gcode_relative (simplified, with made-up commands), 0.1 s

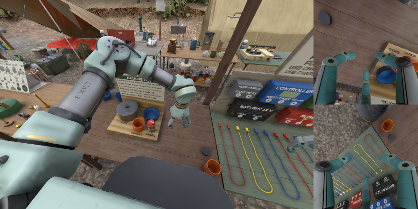R 311 -413 346, 0 0 -100, 94 34 0, 77, tips 0 -47 147, 41 24 146, -40 23 146. L 458 -20 179, 0 1 -100, -77 64 1, 57, tips 0 36 146, 32 -18 147, -32 -18 146. Base. Head 13 45. Camera 104 14 673, 69 16 -71, 22 -98 0

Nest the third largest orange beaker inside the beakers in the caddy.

T1 G91 G1 X0.6 Y0.2 Z-0.1 A0.0 B0.0 C0.0 S77.9
T2 G91 G1 X0.5 Y0.1 Z-0.3 A0.0 B0.0 C0.0 S56.8
M100 (base) -2.3 -22.0 0.0
